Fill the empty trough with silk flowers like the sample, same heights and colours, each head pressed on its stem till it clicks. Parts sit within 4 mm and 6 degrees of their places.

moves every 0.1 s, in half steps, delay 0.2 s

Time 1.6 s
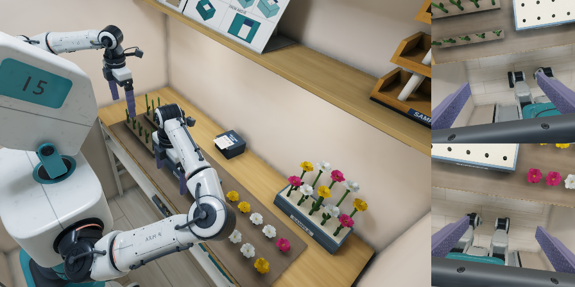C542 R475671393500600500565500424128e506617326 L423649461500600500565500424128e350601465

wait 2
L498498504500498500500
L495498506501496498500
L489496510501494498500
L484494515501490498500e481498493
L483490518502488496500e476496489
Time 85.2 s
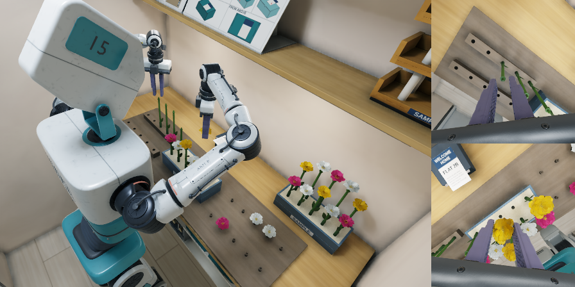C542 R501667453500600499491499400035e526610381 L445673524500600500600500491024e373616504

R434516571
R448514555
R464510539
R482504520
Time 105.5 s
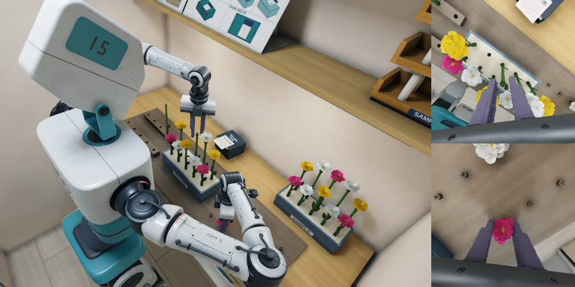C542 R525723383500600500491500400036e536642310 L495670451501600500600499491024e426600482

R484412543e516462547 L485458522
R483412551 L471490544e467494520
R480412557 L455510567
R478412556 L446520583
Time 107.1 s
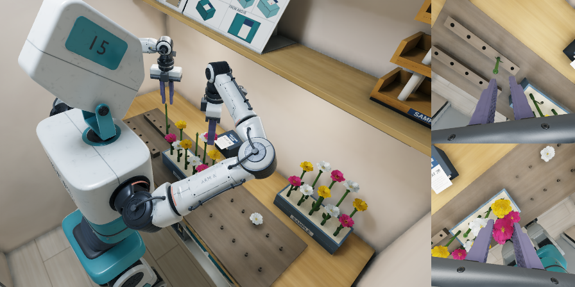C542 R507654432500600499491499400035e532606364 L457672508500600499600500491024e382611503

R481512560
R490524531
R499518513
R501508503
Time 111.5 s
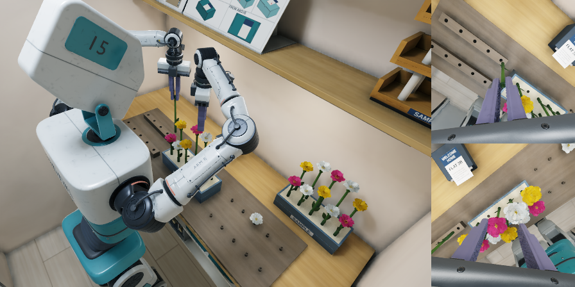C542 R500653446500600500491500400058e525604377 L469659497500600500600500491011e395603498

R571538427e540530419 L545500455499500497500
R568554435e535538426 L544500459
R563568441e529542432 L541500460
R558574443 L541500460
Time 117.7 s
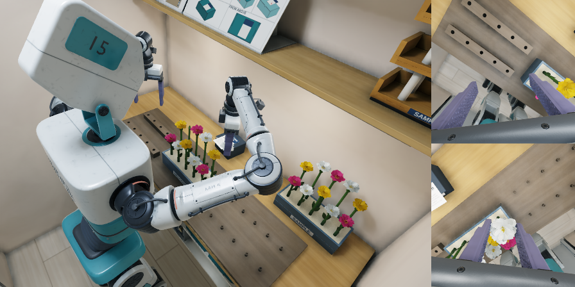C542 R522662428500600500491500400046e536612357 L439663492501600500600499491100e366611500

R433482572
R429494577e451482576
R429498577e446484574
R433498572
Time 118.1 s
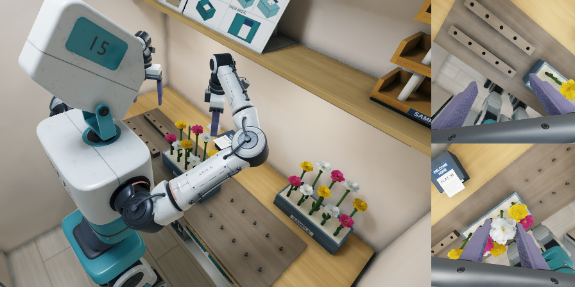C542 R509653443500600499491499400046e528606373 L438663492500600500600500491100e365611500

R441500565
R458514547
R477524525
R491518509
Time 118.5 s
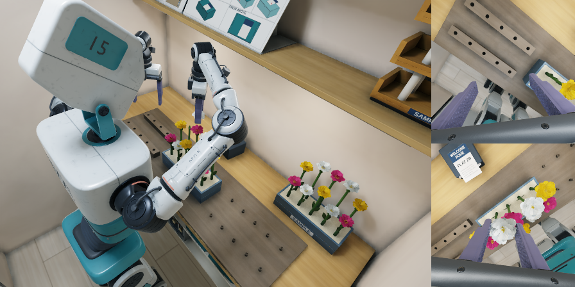C542 R494653459500600499491499400046e515604390 L438663492500600500600500491100e365611500

hold
hold
hold
hold
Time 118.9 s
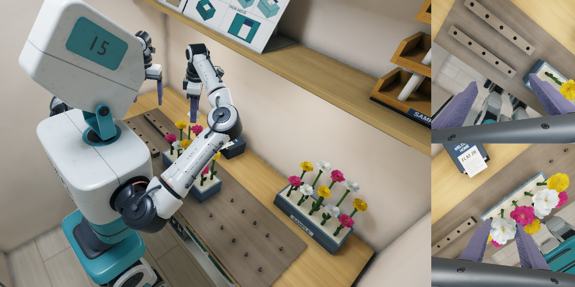C542 R491656462500600500491500400046e514606393 L438663492500600500600500491100e365611500

R501500498
hold
R501500498
hold
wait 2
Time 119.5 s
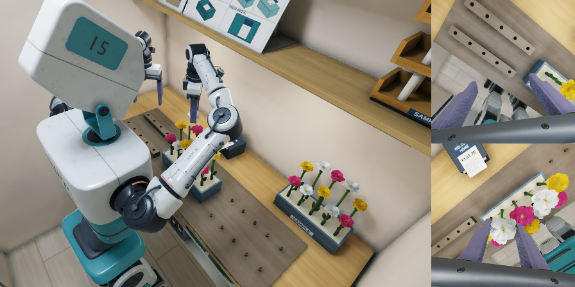C542 R491656462500600500491500400046e514606392 L438663492500600500600500491100e365611500

R483520503
R469538505
R476536504
R493524501
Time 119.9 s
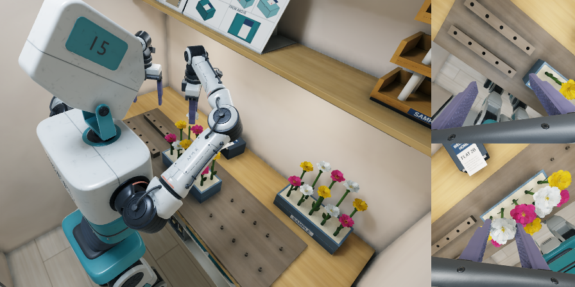C542 R488659462500600500491500400046e514606393 L438663492500600500600500491100e365611500

R499516497
R501514498
R498518499e503500499
R497520501
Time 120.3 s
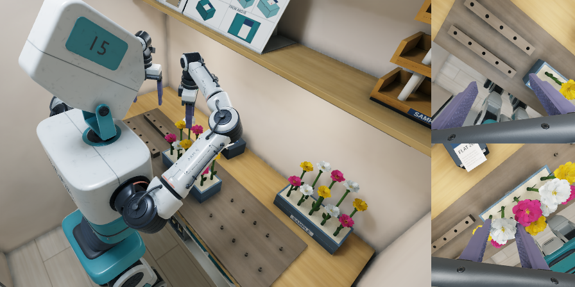C542 R486664462500600500491500400046e515609394 L438663492500600500600500491100e365611500

R497516501
R500516500
R501516498
hold
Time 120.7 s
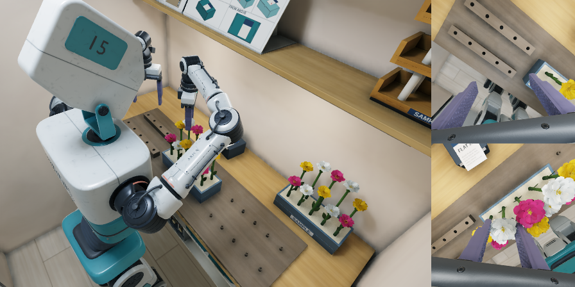C542 R486667463500600501491501400046e515609394 L438663492500600500600500491100e365611500

R501508498
R499498497
R499484497
R499472497
R499478497
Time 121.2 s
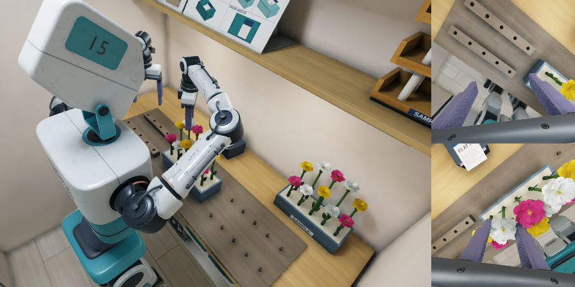C542 R486667463500600501491501400046e515609393 L438663492500600500600500491100e365611500

hold
hold
hold
R499514497
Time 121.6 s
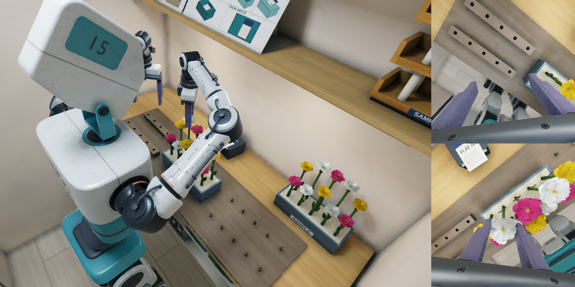C542 R486663463500600501491501400046e515607393 L438663492500600500600500491100e365611500

R499524497
R501522498
R501512498497500501512
hold
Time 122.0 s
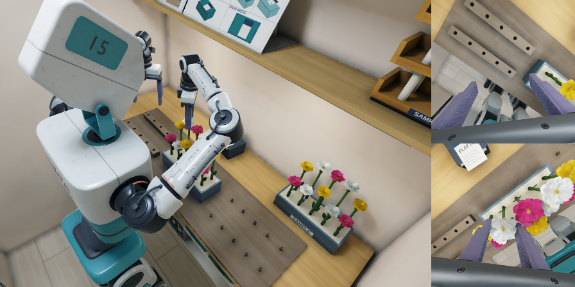C542 R486666462500600501491501400046e515609393 L438663492500600500600500491100e365611500

hold
hold
hold
hold
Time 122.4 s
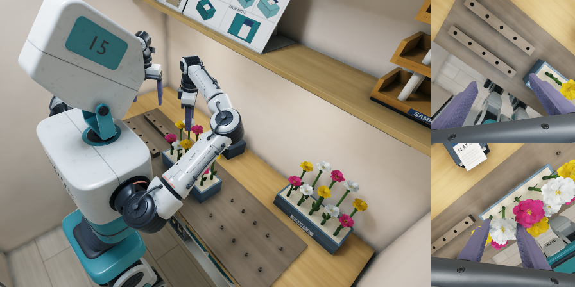C542 R486667462500600501491501400057e516609393 L438663492500600500600500491100e365611500

hold
hold
R500496500
R500480500
R500460500
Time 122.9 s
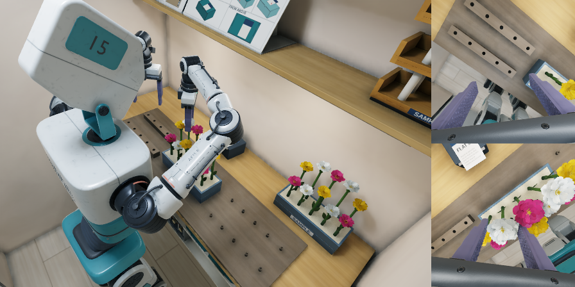C542 R486667462500600500491500400058e515609394 L438663492500600500600500491100e365611500

R500438500
R503430493e479464493
R515452472e504472473
R528480449
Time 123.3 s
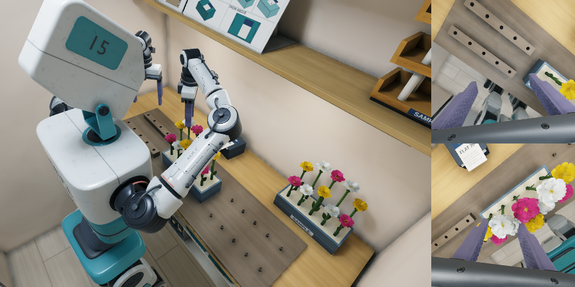C542 R486659462500600500491500400058e513606394 L438663492500600500600500491100e365611500

R541496426
R550504413
R552506407
R550508406e550508411
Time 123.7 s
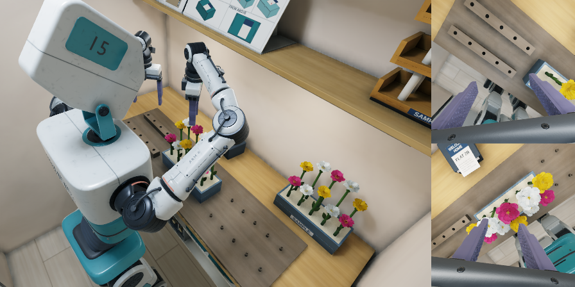C542 R492652452500600500491500400058e519603384 L438663492500600500600500491100e365611500

R550508406
R550506406498500499540
R550506406498500499540
R552506407497500501540
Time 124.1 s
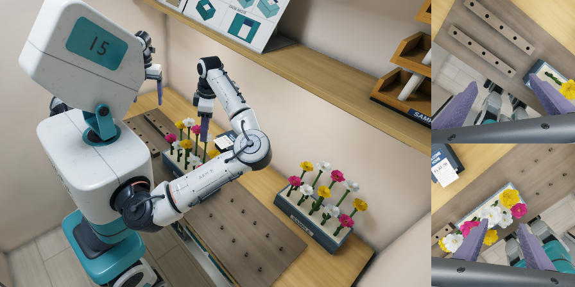C542 R503654431500600501491501400058e531605364 L438663492500600500600500491100e365611500

R553506406497500501540
R552506407498500499528e504514401
R549506408e494508400
R545506413
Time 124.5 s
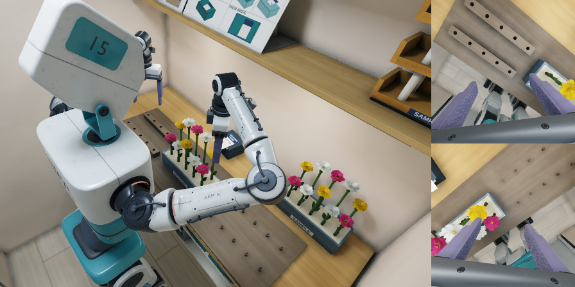C542 R514655410500600501491501400093e537611342 L438663492500600500600500491100e365611500

R536506433
R526504455
R515500478
hold
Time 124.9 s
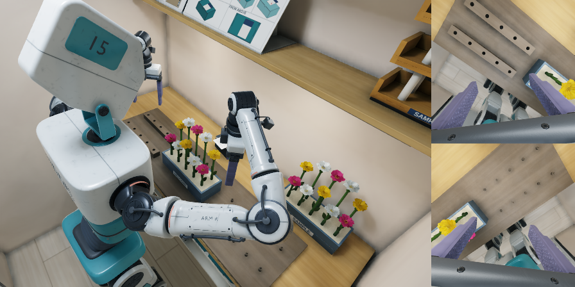C542 R524656392500600501491501400100e536616323 L438663492500600500600500491100e365611500

R500500500
hold
hold
hold
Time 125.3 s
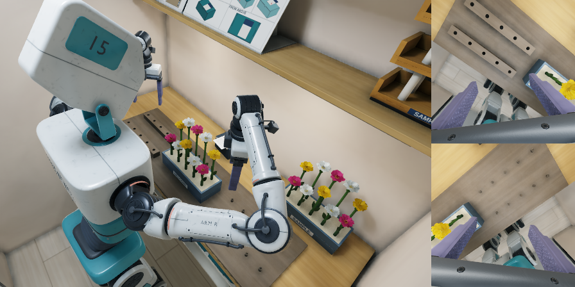C542 R526656389500600500491500400100e536617320 L438663492500600500600500491100e365611500

hold
hold
hold
hold
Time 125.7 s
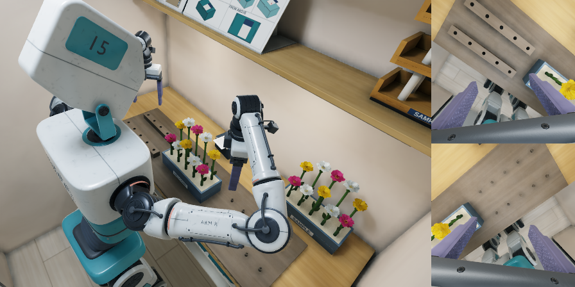C542 R526656389500600500491500400100e536617320 L438663492500600500600500491100e365611500

hold
hold
hold
hold
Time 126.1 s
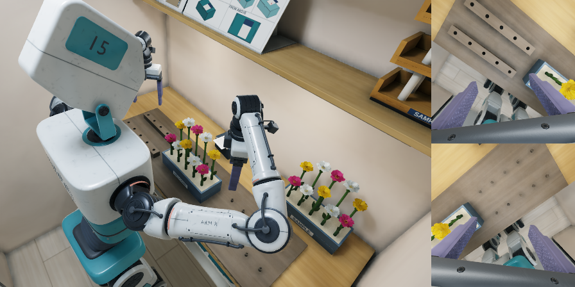C542 R526656389500600500491500400100e536617320 L438663492500600500600500491100e365611500

done
